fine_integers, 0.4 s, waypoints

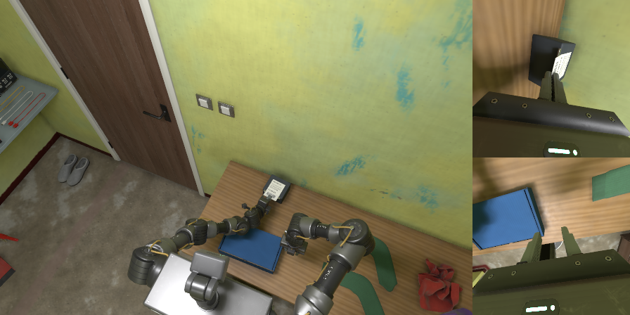R 435 -173 218, 0 0 -100, 1 -100 0, 40. L 698 33 85, 86 -11 -49, 49 -6 87, 3. Base. Camera -61 -196 1793, 46 25 -85, 41 -91 -5
43479,-17275,21849,31366,231,12,4015,69810,3322,8500,16572,14613,8540,255,0,0,0

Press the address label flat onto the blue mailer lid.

43580,-17270,21801,31366,230,-8,4015,69616,3393,8427,16674,14652,8492,0,1,2,-1
